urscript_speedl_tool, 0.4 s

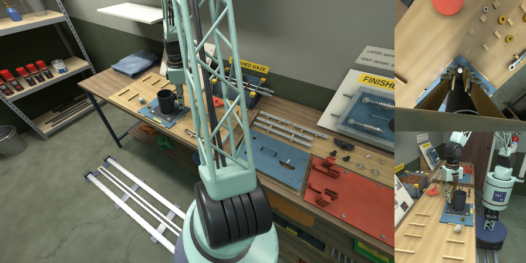R -94 622 779, 3 100 -4, 3 -5 -100, 19. Base. Camera 678, 0 74 67, 100 0 0

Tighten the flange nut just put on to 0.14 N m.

speedl(in_tool([0.000, 0.001, 0.000, 0.00, 0.02, -1.55]), a=5)
rq_move(228)
set_base([0.000, 0.000, 0.000])
